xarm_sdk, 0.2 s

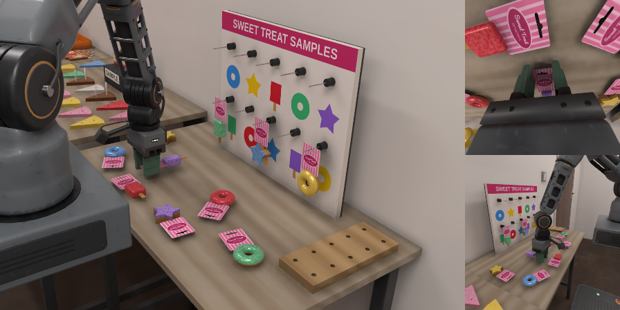R 387 281 27, 0 1 -100, -1 100 1, 33. Camera -63 -700 571, 52 73 -43, 82 -57 3
arm.set_servo_cartesian([386.6, 281.1, 26.6, 179.6, 0.0, -179.2])
arm.set_gripper_position(297)

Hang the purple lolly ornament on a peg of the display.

arm.set_servo_cartesian([387.7, 277.4, 42.4, 178.2, 1.7, -185.0])
arm.set_gripper_position(261)
